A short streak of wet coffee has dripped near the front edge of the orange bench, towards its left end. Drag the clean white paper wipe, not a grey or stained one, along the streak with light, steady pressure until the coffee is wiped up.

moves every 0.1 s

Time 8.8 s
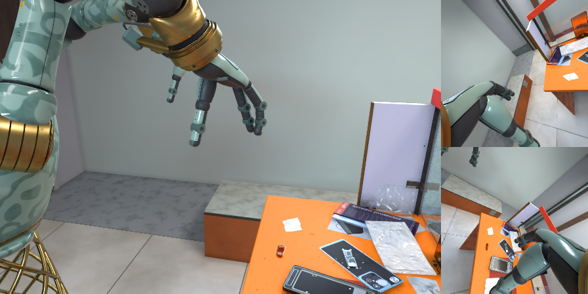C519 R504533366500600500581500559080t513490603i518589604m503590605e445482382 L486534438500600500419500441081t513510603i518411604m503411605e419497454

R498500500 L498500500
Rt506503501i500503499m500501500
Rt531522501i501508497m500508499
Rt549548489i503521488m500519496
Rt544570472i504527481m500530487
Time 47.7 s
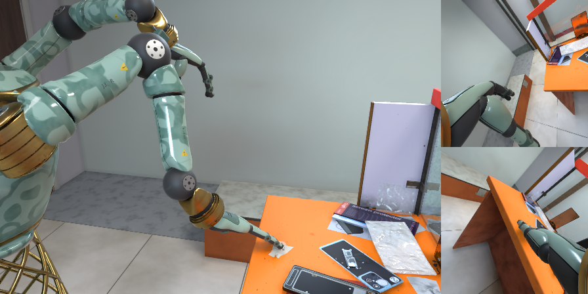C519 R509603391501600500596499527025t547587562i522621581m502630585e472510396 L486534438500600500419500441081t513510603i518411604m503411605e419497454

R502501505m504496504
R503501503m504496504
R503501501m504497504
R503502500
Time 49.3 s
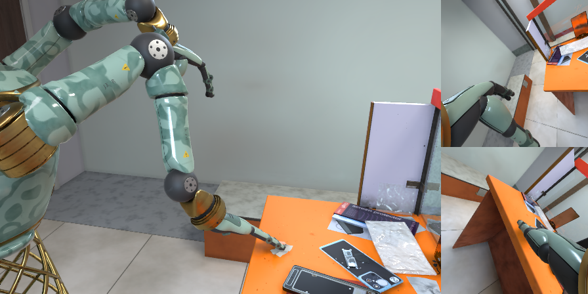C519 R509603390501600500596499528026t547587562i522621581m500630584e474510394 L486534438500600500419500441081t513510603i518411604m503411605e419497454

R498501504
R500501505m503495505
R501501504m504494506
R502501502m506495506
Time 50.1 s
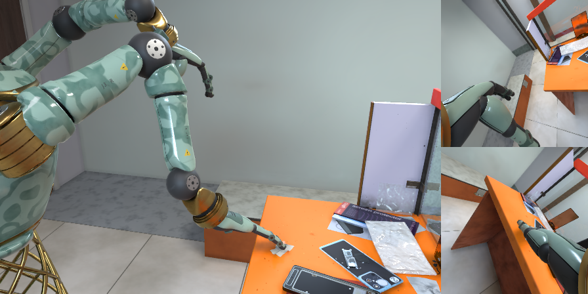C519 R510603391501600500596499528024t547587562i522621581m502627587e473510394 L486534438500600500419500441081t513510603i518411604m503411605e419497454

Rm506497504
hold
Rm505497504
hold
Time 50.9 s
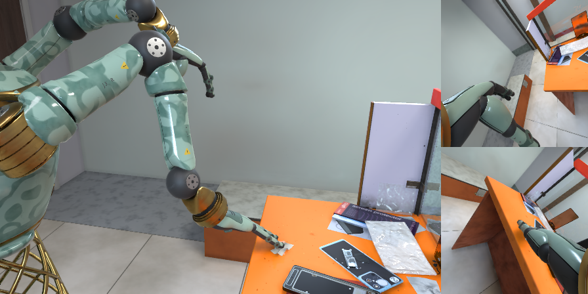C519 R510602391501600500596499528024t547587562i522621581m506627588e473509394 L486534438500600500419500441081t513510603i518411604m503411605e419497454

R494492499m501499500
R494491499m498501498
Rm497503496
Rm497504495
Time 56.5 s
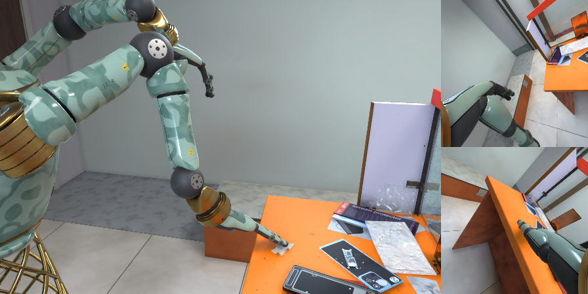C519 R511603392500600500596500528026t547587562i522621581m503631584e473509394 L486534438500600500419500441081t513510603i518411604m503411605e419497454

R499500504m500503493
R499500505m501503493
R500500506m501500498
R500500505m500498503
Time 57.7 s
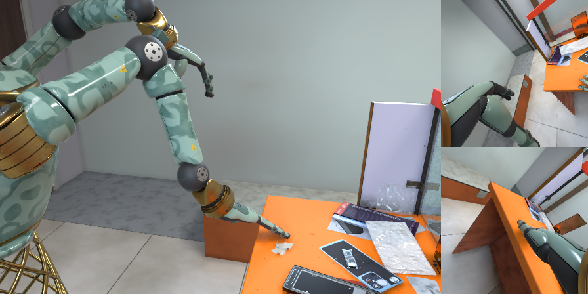C519 R513604401500600500596500527026t547587562i522621581m501631584e470511398 L486534438500600500419500441081t513510603i518411604m503411605e419497454

R502501510
R501502507m505498503
R500502505m506496504
hold
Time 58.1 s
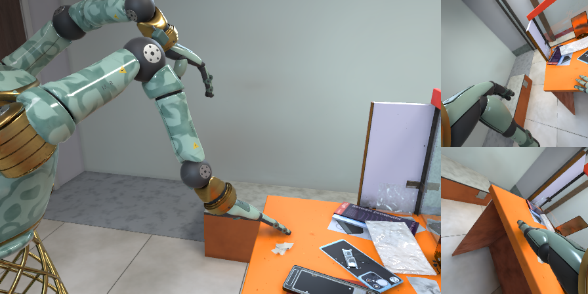C519 R514604404501600500596499527026t547587562i522621581m501631584e470512399 L486534438500600500419500441081t513510603i518411604m503411605e419497454

Rm506495505
Rm507496504
hold
R497500501m508496505
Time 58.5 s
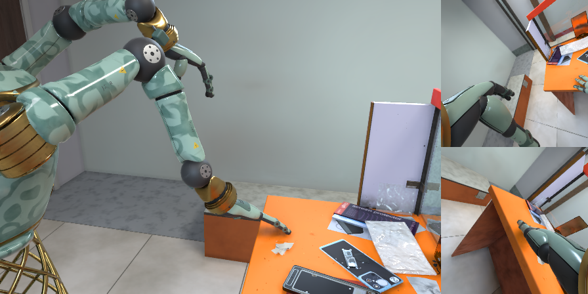C519 R515604404501600500596499527025t547587562i522621581m502630584e469512400 L486534438500600500419500441081t513510603i518411604m503411605e419497454

R497495499m508495505
R497490497
R496487493
R494488488m497502499
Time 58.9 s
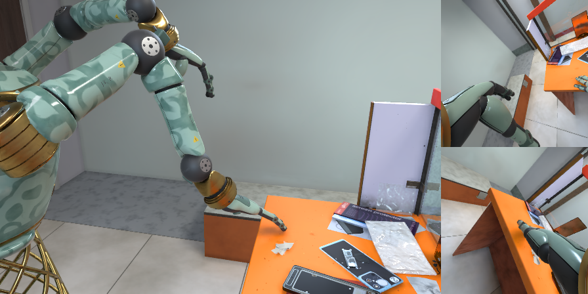C519 R514600403500600500596500528023t547587562i522621581m509625589e469508398 L486534439500600499419500441081t513510603i518411604m503411605e419497454

R493492481m495503498
R492496476m495503497 L498500500
R493501479
R494505485
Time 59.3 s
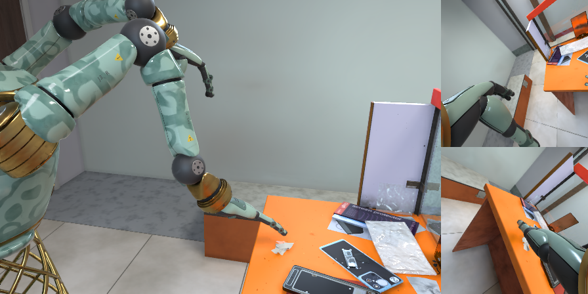C519 R511599394500600500596500528025t547587562i522621581m504628586e471505393 L486534438500600500419500441081t513510603i518411604m503411605e419497454

R496507491
R498508496
R498508499 L498500500
R498507500
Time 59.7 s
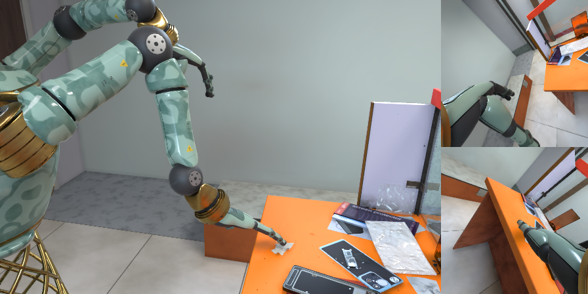C519 R510602392500600500596500528025t547587562i522621581m504628586e473508393 L486534438500600499419500441081t513510603i518411604m503411605e419497454

hold
hold
hold
R499501500
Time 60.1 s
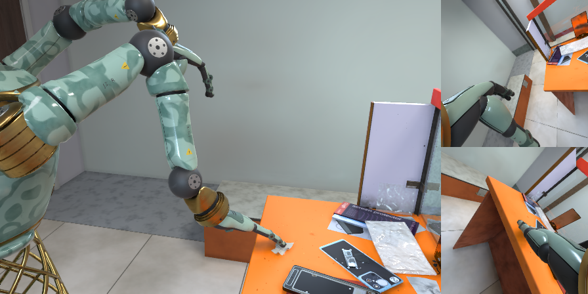C519 R510603392500600500596500528025t547587562i522621581m504629585e474509393 L486534438500600500419500441081t513510603i518411604m503411605e419497454

R499502500
R499502499
R499501498m499499502
R498501497
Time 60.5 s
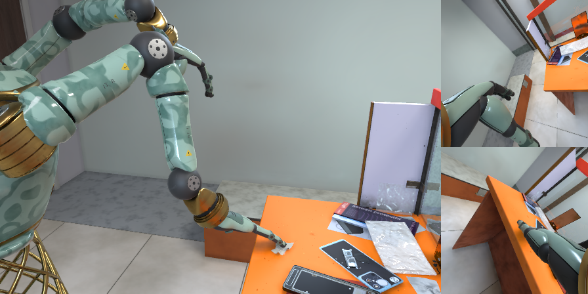C519 R510603391500600500596500528026t547587562i522621581m505630584e474509393 L486534438500600500419500441081t513510603i518411604m503411605e419497454

R498501496
R497501495m498497503
R497501494
R497501494m498496504
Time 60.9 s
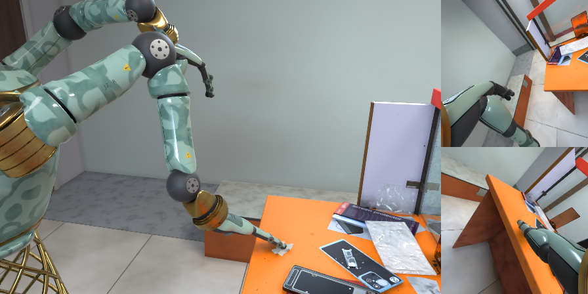C519 R510604390500600500596500528026t547587562i522621581m504631583e475509392 L486534438500600500419500441081t513510603i518411604m503411605e419497454

R497501494m498496505
R496501495
R496502495m497495506
R496502494
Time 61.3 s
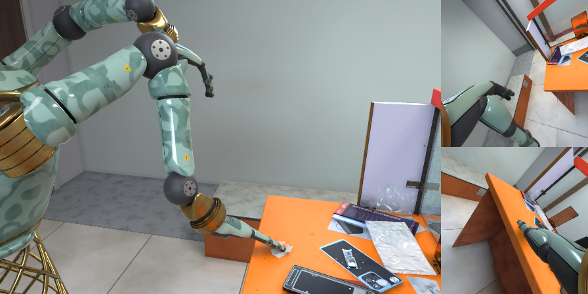C519 R509604388501600500596499529026t547587562i522621581m504631583e476510392 L486534438500600500419500441081t513510603i518411604m503411605e419497454

R496501494m497495506
R496501493
R495501492m497493508
R494502490m497494506
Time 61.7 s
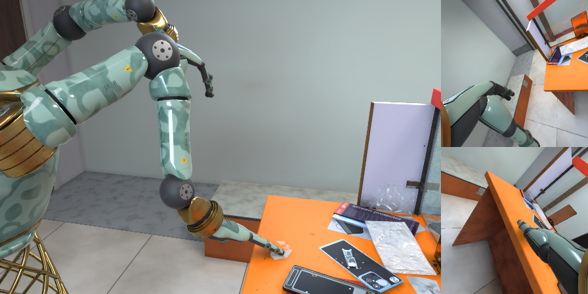C519 R508604385501600500596499529026t547587562i522621581m504631583e477510390 L486534438500600499419500441081t513510603i518411604m503411605e419497454

R493502489
R492502488m497493507
R492501487m498492509
R492502488
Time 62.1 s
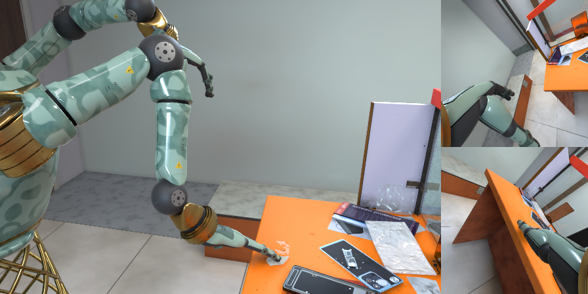C519 R505604380501600500596499529026t547587562i522621581m504631583e479510388 L486534438500600499419500441081t513510603i518411604m503411605e419497454

R492502489m498492509
R492502491m497491509
R494502493
R496502495m497491509
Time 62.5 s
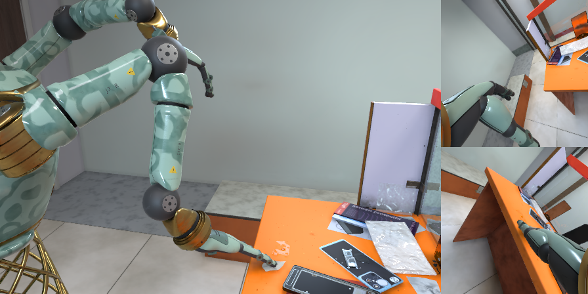C519 R503604377502600500596498529026t547587562i522621581m504630584e480511386 L486534438500600499419500441081t513510603i518411604m503411605e419497454

Rm497490510
hold
hold
R498502500m497490510
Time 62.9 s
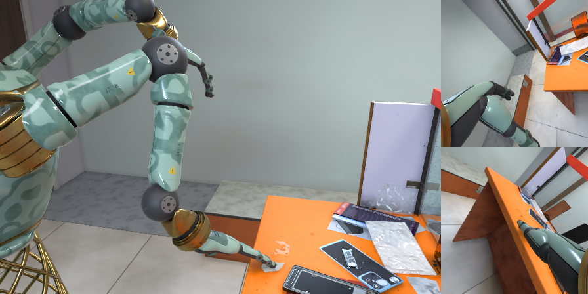C519 R503604376502600500596498529025t547587562i522621581m504630584e480511386 L486534439500600499419500441081t513510603i518411604m503411605e419497454

R498502501
R500501504m497489510
R503502508m498489510
R505503511m500490510
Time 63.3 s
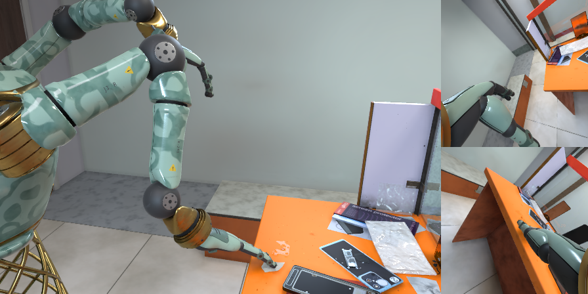C519 R504603378502600500596498528024t547587562i522621581m500627587e479510387 L486534438500600500419500441081t513510603i518411604m503411605e419497454

R507503513m501490509
R509503515m504492508
R509503517m506494506
R508503517m508497504
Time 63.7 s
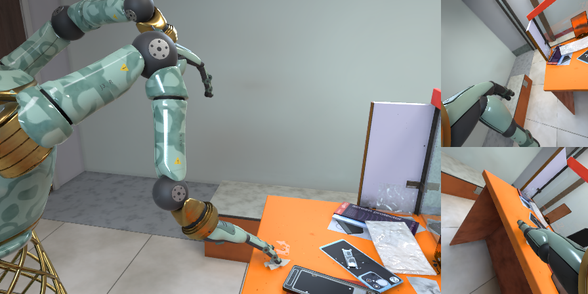C519 R507603383503600500596497527023t547587562i522621581m496624590e477509390 L486534438500600500419500441081t513510603i518411604m503411605e419497454

R505503516m509497504
R503502513m510498504
R500501509m509497504
R499501507
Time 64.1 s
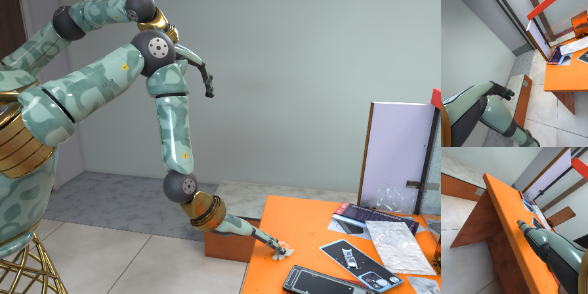C519 R509603388502600500596498527024t547587562i522621581m501627588e475509392 L486534438500600500419500441081t513510603i518411604m503411605e419497454

R500501507m508494506
R500502507m508497503
R501502507m509498502
R502502506m508498501
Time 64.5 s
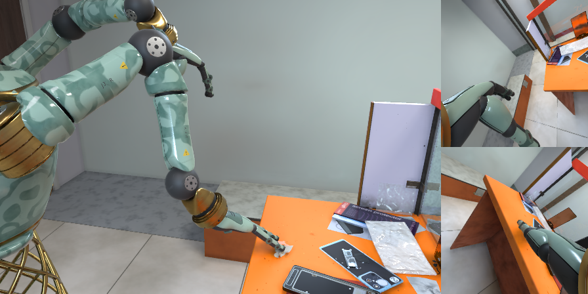C519 R510602390502600500596498527023t547587562i522621581m503625590e474509393 L486534438500600500419500441081t513510603i518411604m503411605e419497454

R503502502m507499500
R502502499
R500502496m504500499
R498502496m503500498
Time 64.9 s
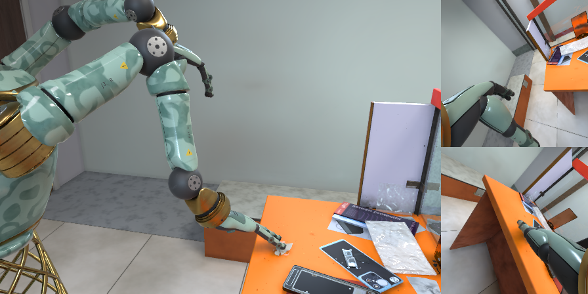C519 R511602390502600500596498528023t547587562i522621581m509625590e475508392 L486534438500600500419500441081t513510603i518411604m503411605e419497454

R496501497m501500498
R493501498m500500498
R492501499m498500497
R492500501m498501497
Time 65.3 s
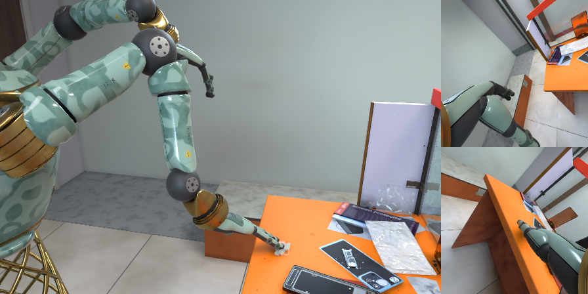C519 R510603389501600500596499528024t547587562i522621581m510628587e475508392 L486534438500600500419500441081t513510603i518411604m503411605e419497454

R494500503m495503494
R497500505m495502496
R499501506m496500501
R500501506
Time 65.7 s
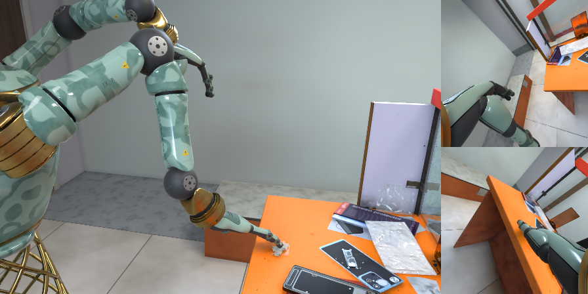C519 R509603391500600500596500528025t547587562i522621581m505629583e474508393 L486534438500600500419500441081t513510603i518411604m503411605e419497454

R500501506m499499502
R501501506m499499502
R501501506m500500501
R501501506m501499502
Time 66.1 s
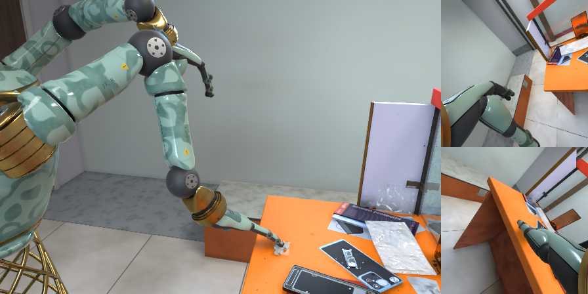C519 R509603393500600500596500528025t547587562i522621581m503629585e473509394 L486534438500600500419500441081t513510603i518411604m503411605e419497454

R501501507m501499502
R501501509
R501501511m502498502
R502501512m502498503
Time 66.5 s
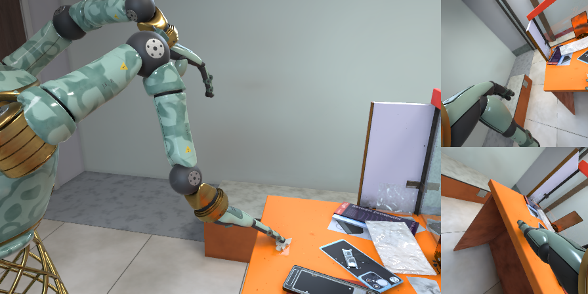C519 R510603397500600500596500528026t547587562i522621581m502630584e472509396 L486534438500600500419500441081t513510603i518411604m503411605e419497454

R503501514m503497503
R503501514
R502501511
R500501506m504497504
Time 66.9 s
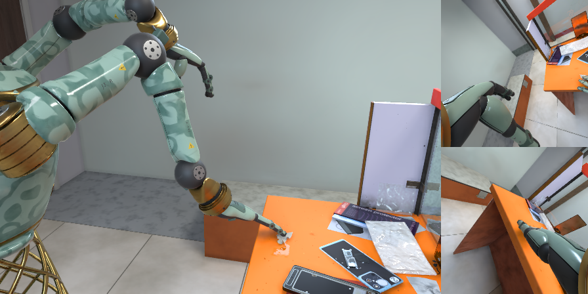C519 R512603402501600500596499528025t547587562i522621581m502630584e470510398 L486534438500600500419500441081t513510603i518411604m503411605e419497454

R499501503
R499501501
Rm503496504
hold
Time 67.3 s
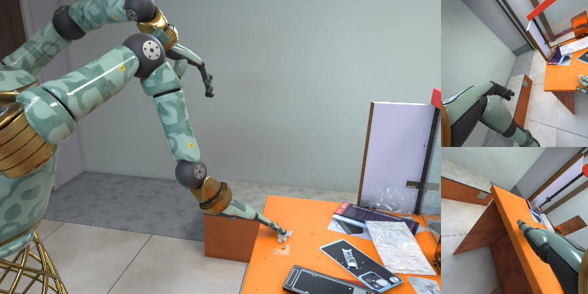C519 R512603403501600500596499528026t547587562i522621581m503630585e470510399 L486534438500600500419500441081t513510603i518411604m503411605e419497454

R499501499m503496504
R498501498
R498501495m503495505
R497501492
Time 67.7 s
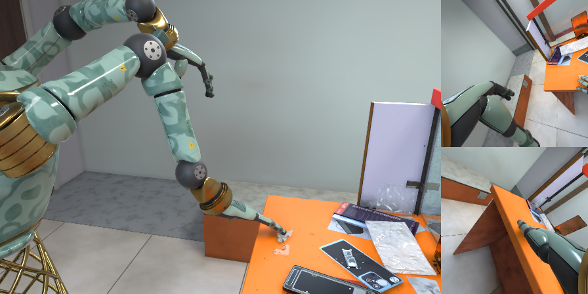C519 R512603402501600500596499528026t547587562i522621581m505630584e470510398 L486534438500600500419500441081t513510603i518411604m503411605e419497454

R497500489
R497501486
R497501486m499495506
R497501486
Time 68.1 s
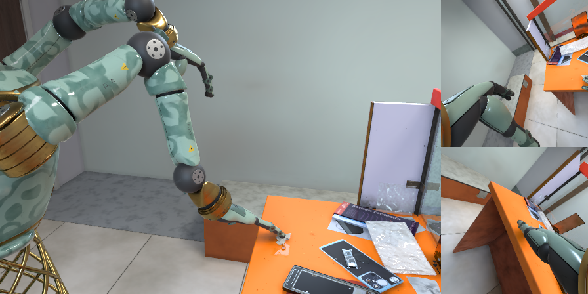C519 R512603398501600500596499529025t547587562i522621581m509629585e472509396 L486534438500600499419500441081t513510603i518411604m503411605e419497454

R497501487m496495506
R496501490m494495506
R496501492
R497501494
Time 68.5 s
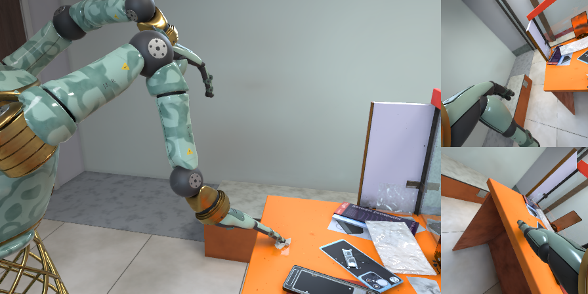C519 R511603394501600500596499529025t547587562i522621581m507629586e474509394 L486534438500600499419500441081t513510603i518411604m503411605e419497454

Rm495495505
Rm494496505
hold
hold
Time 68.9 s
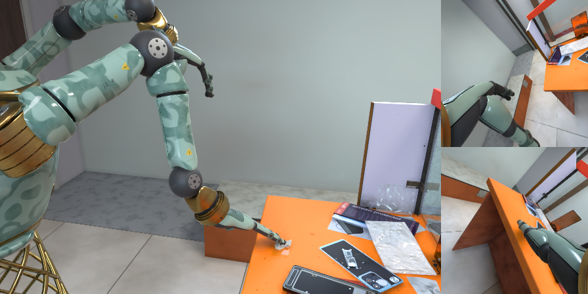C519 R511603393501600500596499529025t547587562i522621581m504629586e474509393 L486534438500600499419500441081t513510603i518411604m503411605e419497454

Rm495496504
R499502498
Rm496495504
R499501497m496496503
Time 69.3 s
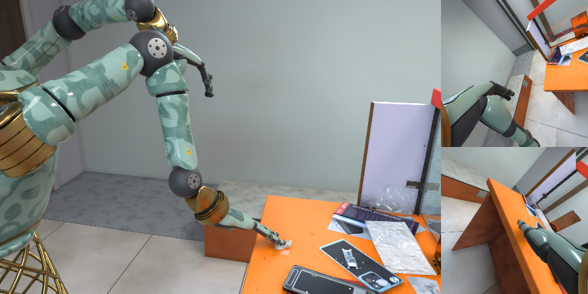C519 R511603393501600500596499529024t547587562i522621581m504628587e474509393 L486534439500600499419500441081t513510603i518411604m503411605e419497454

R498501497m496497502
Rm496497502
Rm496497501
hold
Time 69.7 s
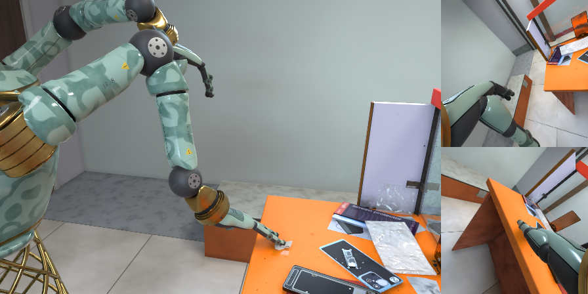C519 R511603393501600500596499529024t547587562i522621581m503628587e474509393 L486534439500600499419500441081t513510603i518411604m503411605e419497454

Rm497497501
Rm498497501
Rm499498501
hold
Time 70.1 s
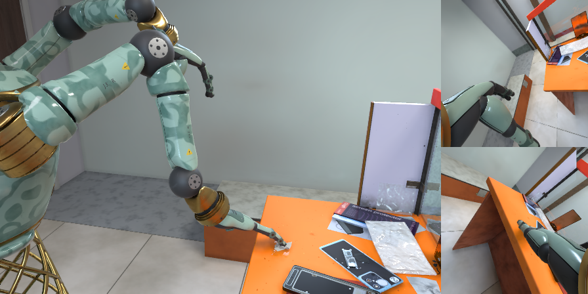C519 R510603393500600500596500528024t547587562i522621581m501628585e474509393 L486534438500600500419500441081t513510603i518411604m503411605e419497454

R499500499m500498502
R499500499m500498503
Rm500498504
R498500499m500497504
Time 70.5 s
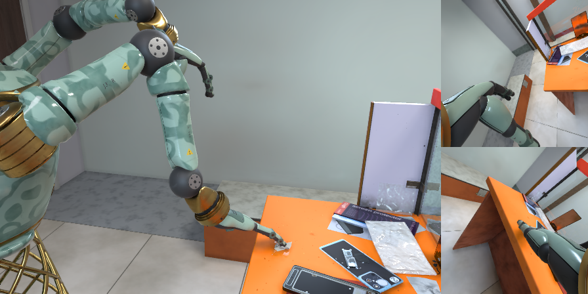C519 R510603392500600500596500528025t547587562i522621581m502628585e474509393 L486534438500600500419500441081t513510603i518411604m503411605e419497454

Rm500497504
hold
Rm500496505
Rm500497503
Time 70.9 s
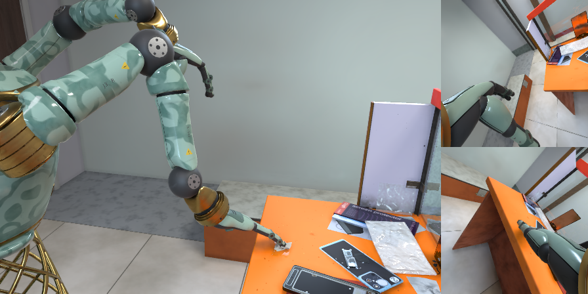C519 R510603392500600500596500528025t547587562i522621581m503628586e474508393 L486534438500600500419500441081t513510603i518411604m503411605e419497454

Rm500497504
Rm501498503
R499501499
Rm501498502
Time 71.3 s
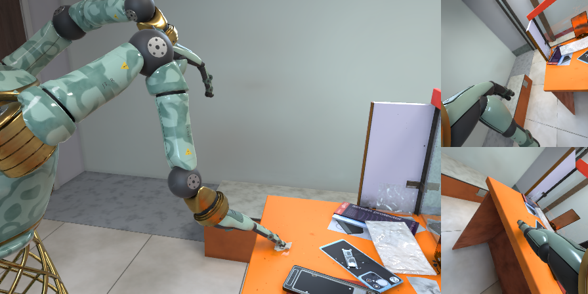C519 R510603392501600500596499528025t547587562i522621581m504628587e474509393 L486534438500600500419500441081t513510603i518411604m503411605e419497454

Rm500496504
hold
Rm500498502
hold
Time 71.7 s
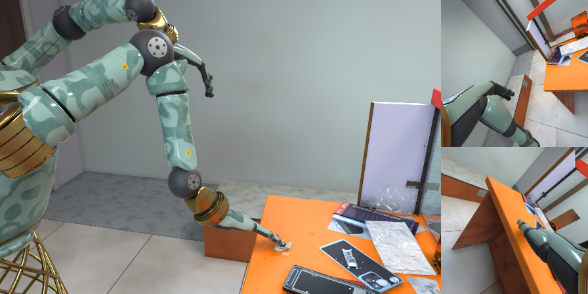C519 R510603392501600500596499528025t547587562i522621581m504628587e474509393 L486534438500600500419500441081t513510603i518411604m503411605e419497454

hold
R498501500m499498501
hold
R499501499m499498502
